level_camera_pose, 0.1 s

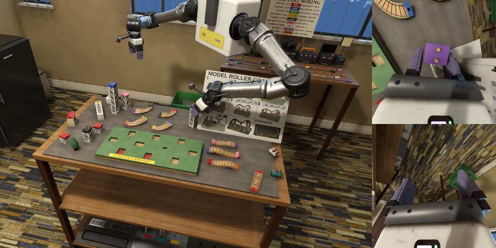R -273 574 1511, 0 100 0, -56 0 83, 94. L 98 674 1050, -40 85 34, 65 0 76, 46. Base. Camera 782, 4 58 81, 100 -6 0
R432644628500600500444500583094 L524669513460585534565500576046 B500500500

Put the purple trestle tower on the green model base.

L525669513461586533565500576046
